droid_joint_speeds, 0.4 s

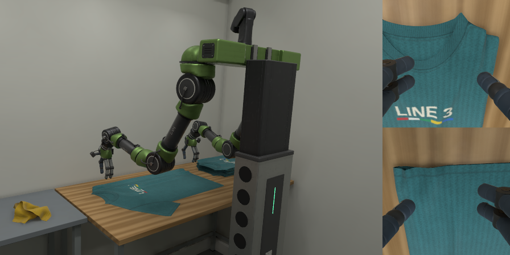R joints 10 22 86 11 -68 165, 661 -304 912, 2 0 -100, -100 -8 -2, 69, tips 0 -44 146, 12 43 147, -12 42 147. L joints 10 22 86 11 -68 164, 663 304 913, 2 0 -100, 100 -9 2, 69, tips 0 44 145, 12 -43 147, -12 -43 146. Torso joints 658. Base. Camera -837 1094 1449, 72 -67 -16, -67 -74 5

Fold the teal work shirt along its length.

[0.04, -0.27, 0.42, 0.00, -0.17, -0.01, 0.45, 0.000, 0.000, 0.000, 0.000, 0.000, 0.000, 0.000, 0.000, 0.000, 0.05, -0.27, 0.42, 0.03, -0.17, -0.01, 0.44, 0.000, 0.000, 0.000, 0.000, 0.000, 0.000, 0.000, 0.000, 0.000, 0.000, 0.000, 0.000, 0.000]
